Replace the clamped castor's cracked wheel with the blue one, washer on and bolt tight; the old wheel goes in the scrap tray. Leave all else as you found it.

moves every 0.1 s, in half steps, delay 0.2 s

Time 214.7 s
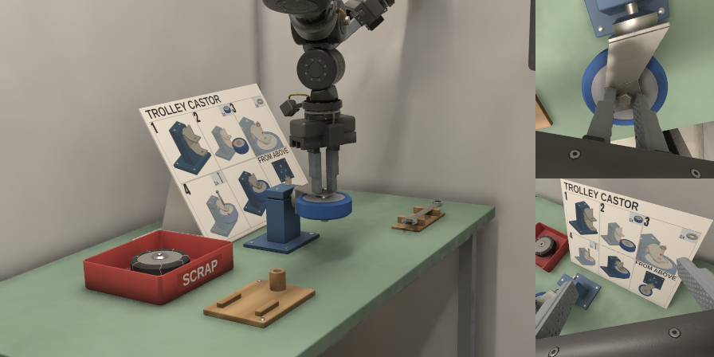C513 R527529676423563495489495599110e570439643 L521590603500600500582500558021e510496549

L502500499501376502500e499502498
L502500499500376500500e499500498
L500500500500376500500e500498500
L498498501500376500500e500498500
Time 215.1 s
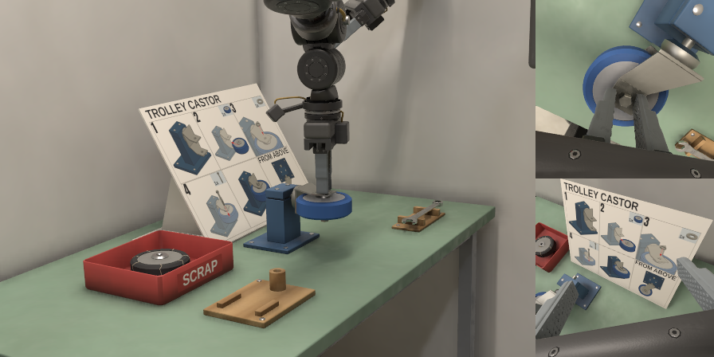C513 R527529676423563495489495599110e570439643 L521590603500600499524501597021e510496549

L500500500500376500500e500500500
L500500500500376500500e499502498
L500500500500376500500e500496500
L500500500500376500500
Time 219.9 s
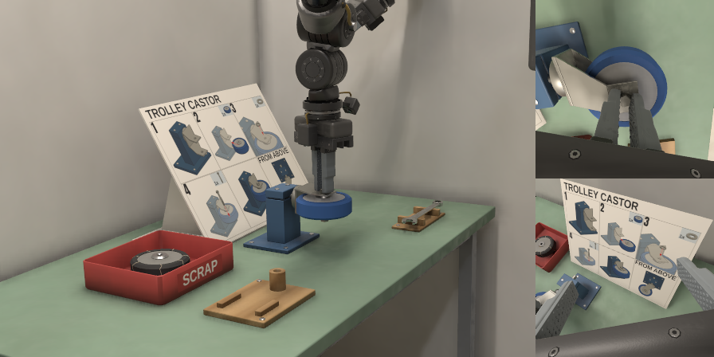C513 R527529676423563495489495599110e570439643 L521590603500600500556500417012e513482555

hold
L500500500500500500500
hold
hold
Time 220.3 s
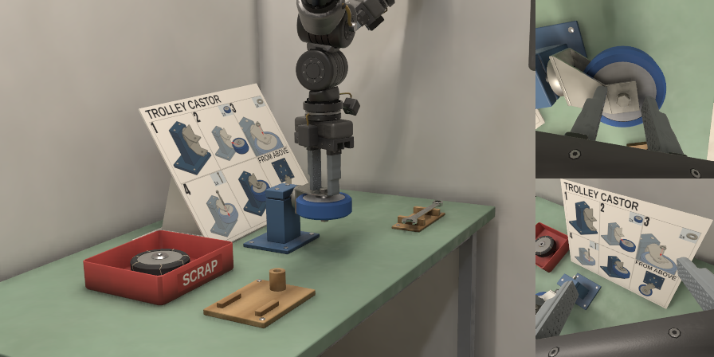C513 R527529676423563495489495599110e570439643 L521590603500600500557500418040e513482555

L498496501
L500490500
L500484500
L500482500
L500484500
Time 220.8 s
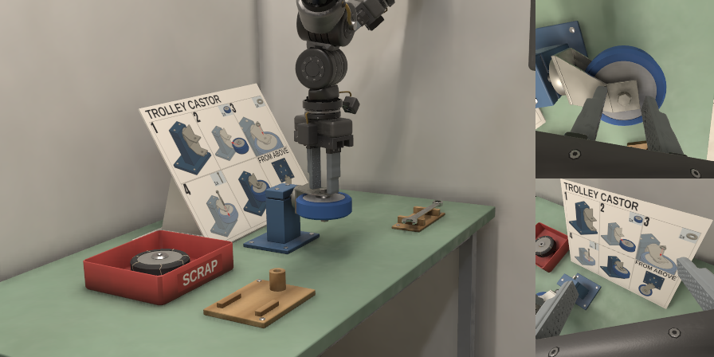C513 R527529676423563495489495599110e570439643 L521589603500600500557500418040e513482555

hold
hold
hold
L503486501
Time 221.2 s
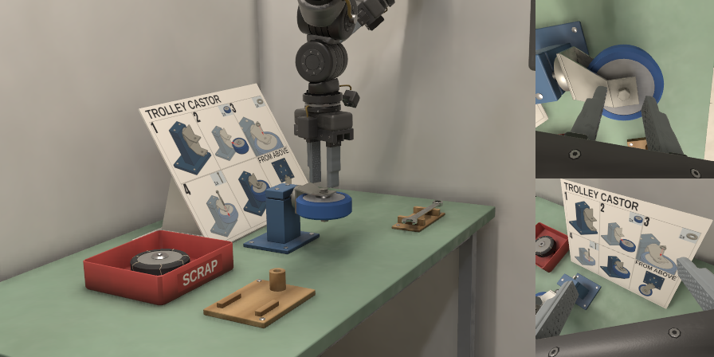C513 R527529676423563495489495599110e570439643 L521587603500600500557500418040e513479555

L509474507501498497500
L529468525510494492500
L553474546518488486500
L582490571527484481500
L602506589533480474500
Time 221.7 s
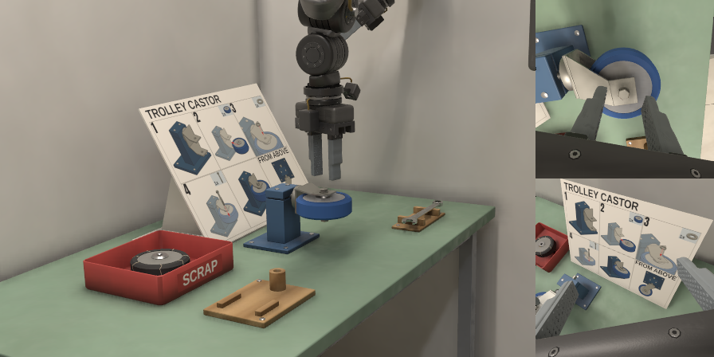C513 R527529676423563495489495599110e570439643 L523583605502600502558500418040e513477554

L612520598536478471500
L610524598535478469500
L603532591533480470500
L598540584531482470500
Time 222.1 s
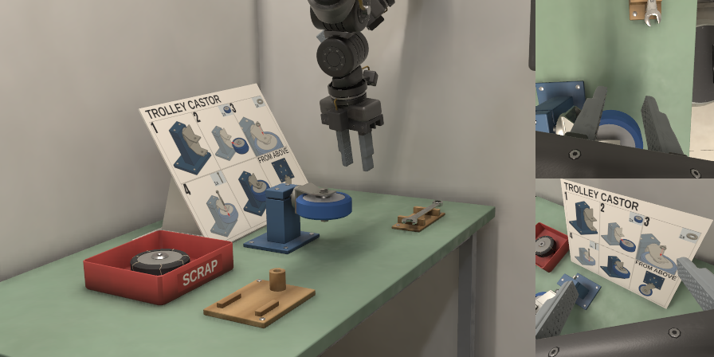C513 R527529676423563495489495599110e570439643 L538582618513597519566506425040e512485554

L591552578529482471500
L585558574528484472500
L578564568524486473500
L572560562521488477500
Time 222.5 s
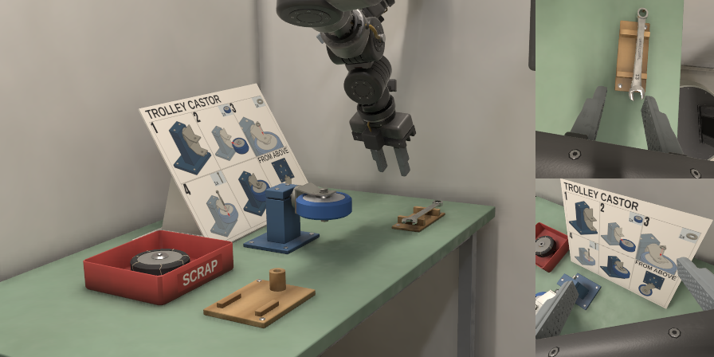C513 R527529676423563495489495599110e570439643 L560590636529586543578505437040e516503556

L556548549517490483500
L536532531513494489500
L517516515
L506508504503498497500
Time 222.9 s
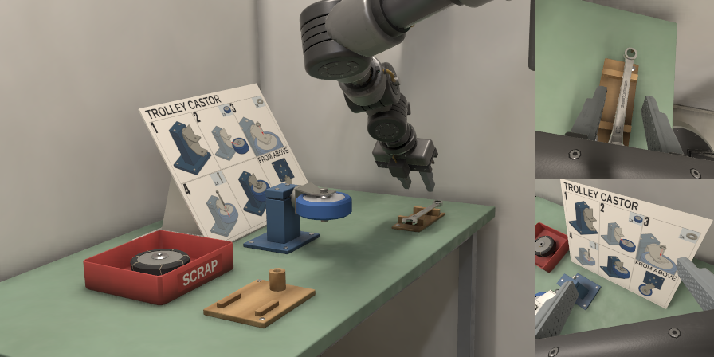C513 R527529676423563495489495599110e570439643 L573601648538574556583500444040e524522558

hold
hold
hold
L502508506501500502494
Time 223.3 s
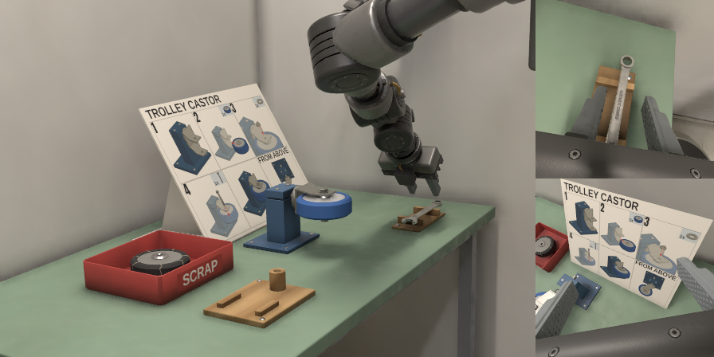C513 R527529676423563495489495599110e570439643 L575603650539571559584499445040e527526558

L504518511
L508532516
L511542517
L510546515
